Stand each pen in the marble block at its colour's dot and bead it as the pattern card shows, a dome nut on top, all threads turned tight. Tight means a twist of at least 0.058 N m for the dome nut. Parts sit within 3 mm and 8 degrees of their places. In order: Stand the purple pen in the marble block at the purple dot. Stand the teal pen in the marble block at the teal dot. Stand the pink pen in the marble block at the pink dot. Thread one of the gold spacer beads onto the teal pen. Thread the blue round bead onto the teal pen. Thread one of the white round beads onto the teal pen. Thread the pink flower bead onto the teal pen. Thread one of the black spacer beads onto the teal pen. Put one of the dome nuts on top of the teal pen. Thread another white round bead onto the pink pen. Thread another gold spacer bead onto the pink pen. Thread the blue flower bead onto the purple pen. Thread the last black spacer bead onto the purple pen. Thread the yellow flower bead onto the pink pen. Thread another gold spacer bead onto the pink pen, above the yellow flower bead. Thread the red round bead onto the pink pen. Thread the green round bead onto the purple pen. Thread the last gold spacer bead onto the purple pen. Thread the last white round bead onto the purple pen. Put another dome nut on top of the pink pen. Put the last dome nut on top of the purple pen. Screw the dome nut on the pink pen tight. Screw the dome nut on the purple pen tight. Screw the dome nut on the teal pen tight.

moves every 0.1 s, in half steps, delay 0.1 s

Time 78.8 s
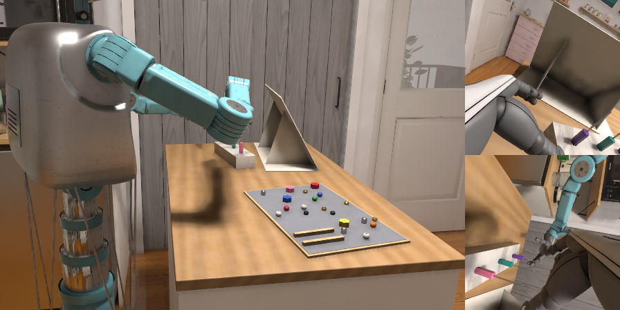C516 R505570624545561565420496560071t515488623i515606624m506544574e500550510 L487591690548537420418488445096t515512623i521394624m504394625e398559662

R536498460489538515500t500508501i500485502
R547498448485548519500t500511501i500483497
R550498445482552522500t500512500i500487492
R553500442484554522500t500510498i500489485
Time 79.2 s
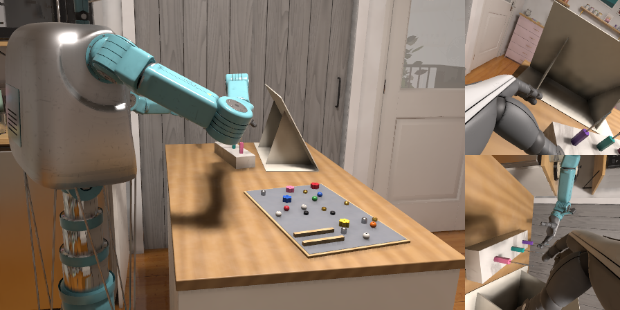C516 R514570613553574541444494582051t515499624i515586622m506544574e500548505 L487591690548537420418488445096t515512623i521394624m504394625e398559662

R556508440487552522500t500510492i501490486
R564520430489550523500t500513483i501490490
R570528425491550524500t500510484i501490496
R573532422494550524500t501510489i501494499
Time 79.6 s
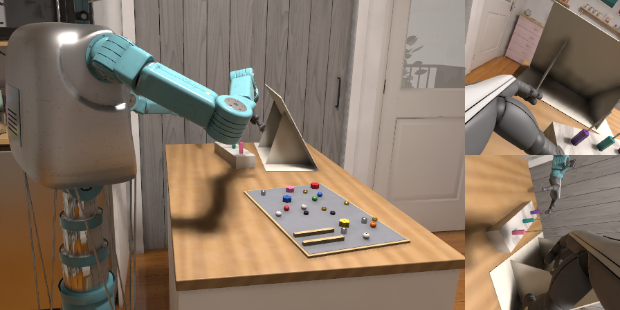C516 R528574598550585515479495598029t516514610i516573608m506544574e499547499 L487591690548537420418488445096t515512623i521394624m504394625e398559662

R574534421496548525500t501510496i501495500
R574536418498548525500t501511499i500495500
R574534418500548524500t500500499i500498500
R574534418504548523500t500500499i501497499m500500498
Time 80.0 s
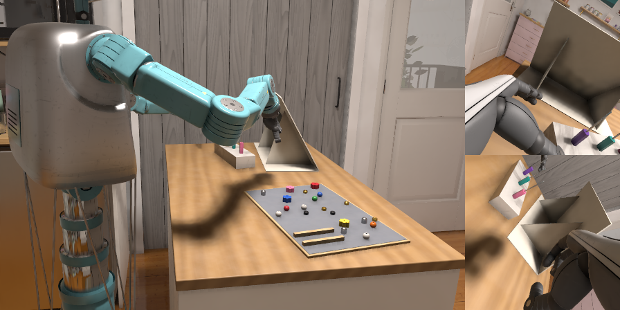C516 R543582580535594498516496599016t517524606i517567608m506544574e498546492 L487591690548537420418488445096t515512623i521394624m504394625e398559662

R574536418506548524500t500499500i500499500m500500501
R574536418507548523500m500500501
R574534418509550522500t501504501m500500501
R573536417510550520500t501505500
